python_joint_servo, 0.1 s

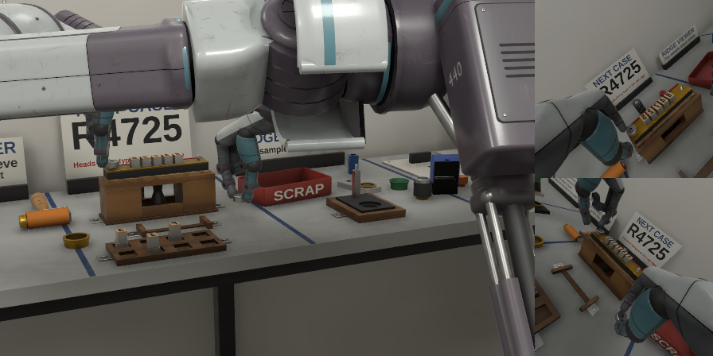R joints 128 13 -105 115 49 -65 83, 599 227 855, 2 2 -100, 84 55 3, 9, tips 21 36 153, 24 76 155, 9 55 79. L joints -19 85 52 124 64 -58 38, 622 477 933, 7 -1 -100, -100 -1 -7, 11, tips 22 -35 153, 23 -81 155, 8 -54 93. Torso joints 352. Base. Camera -849 399 1240, 96 -15 -24, -16 -99 -1
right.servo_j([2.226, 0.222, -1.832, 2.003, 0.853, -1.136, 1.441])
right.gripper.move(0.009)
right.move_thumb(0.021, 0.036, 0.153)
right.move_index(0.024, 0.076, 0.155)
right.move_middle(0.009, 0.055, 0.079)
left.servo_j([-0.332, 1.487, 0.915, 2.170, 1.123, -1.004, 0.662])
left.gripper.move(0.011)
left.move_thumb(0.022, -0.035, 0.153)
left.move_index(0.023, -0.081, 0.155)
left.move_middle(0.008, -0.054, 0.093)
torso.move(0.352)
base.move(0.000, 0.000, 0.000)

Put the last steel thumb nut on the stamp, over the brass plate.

right.servo_j([2.290, 0.221, -1.811, 1.989, 0.941, -1.100, 1.362])
right.gripper.move(0.000)
right.move_thumb(0.022, 0.044, 0.152)
right.move_index(0.025, 0.069, 0.153)
left.servo_j([-0.325, 1.485, 0.924, 2.171, 1.131, -1.013, 0.656])
left.gripper.move(0.012)
left.move_middle(0.009, -0.054, 0.093)
torso.move(0.348)
